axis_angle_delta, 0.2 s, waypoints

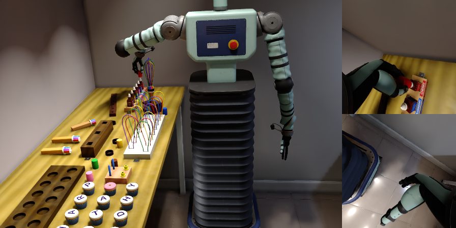R 55 -335 555, -67 24 -70, 64 -27 -72, 81, tips 13 -10 103, 18 89 104, 3 90 105. L 416 506 959, -10 -18 -98, -51 -83 20, 19, tips 13 -24 104, 20 -56 106, 5 -56 105. Base. Camera -1852 30 1588, 92 12 -37, 10 -99 -6

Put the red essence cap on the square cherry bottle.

right position: -0.1 -0.1 0.0; rotation: 0.50 0.86 0.00 0.2; index: 0.0 0.0 0.0; middle: 0.0 0.0 0.0
left position: 0.1 0.0 0.0; rotation: 0.02 -0.71 -0.70 0.2; gripper: 0.5; thumb: 0.1 -1.1 -0.3; index: -0.1 0.6 -0.2; middle: 0.0 0.6 -0.2
base: 0.0 0.0 0.1
